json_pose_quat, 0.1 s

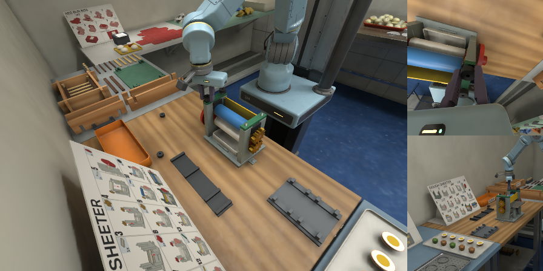R 496 12 196, -1 1 -100, 44 -90 -2, 24. Base. Camera 815 449 539, -41 -59 -70, -78 62 -6
{"arm": {"position": [0.496, 0.012, 0.196], "rotation": [0.008, -0.974, -0.227, 0.003], "gripper": 0.024}, "base": [0.000, 0.000, 0.000]}

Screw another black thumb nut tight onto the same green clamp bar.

{"arm": {"position": [0.493, 0.012, 0.196], "rotation": [0.009, -0.992, -0.125, 0.002], "gripper": 0.000}}
